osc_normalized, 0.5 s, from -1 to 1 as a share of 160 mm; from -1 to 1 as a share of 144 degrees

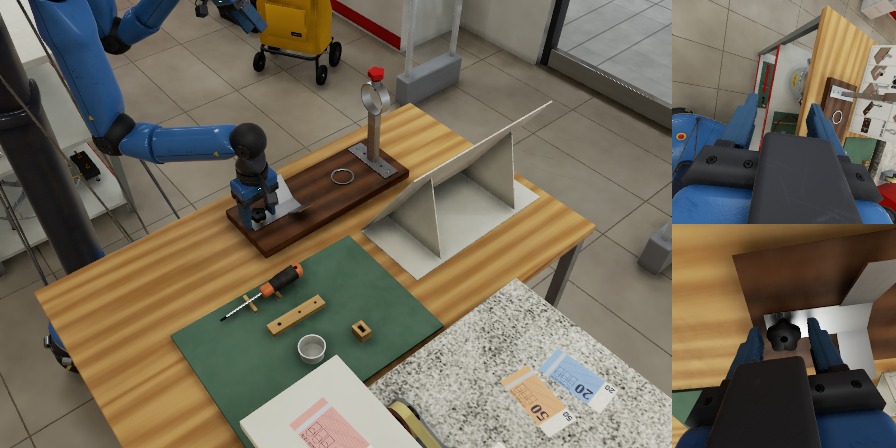R 360 -404 55, 1 4 -100, 93 37 2, 56. L 494 66 263, 54 -20 -82, 32 -85 42, 62. Base. Camera 195 -1421 1073, 23 66 -72, 94 -34 -1

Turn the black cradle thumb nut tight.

[0.006, -0.005, 0.004, -0.015, 0.004, 0.050, 0.96, 0.000, 0.000, 0.000, 0.000, 0.000, 0.000, -0.32, 0.000, 0.000, 0.000]
